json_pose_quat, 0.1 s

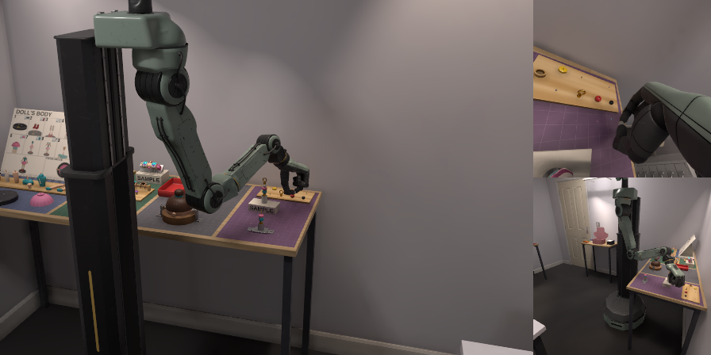R 417 516 858, 13 -4 -99, 66 75 6, 0, tips 22 42 128, 25 67 131, 8 54 76, -13 52 68. Base. Camera 555 -1421 1637, -12 93 -35, 99 14 2
{"arm": {"position": [0.417, 0.516, 0.858], "rotation": [0.070, 0.351, 0.934, 0.003], "gripper": 0.000, "thumb": [0.022, 0.042, 0.128], "index": [0.025, 0.067, 0.131], "middle": [0.008, 0.054, 0.076], "ring": [-0.013, 0.052, 0.068]}, "base": [0.000, 0.000, 0.000]}

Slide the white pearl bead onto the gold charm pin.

{"arm": {"position": [0.416, 0.477, 0.856], "rotation": [0.144, 0.327, 0.934, -0.031], "thumb": [0.023, 0.048, 0.126], "index": [0.026, 0.062, 0.128], "middle": [0.008, 0.054, 0.077], "ring": [-0.013, 0.052, 0.067]}}
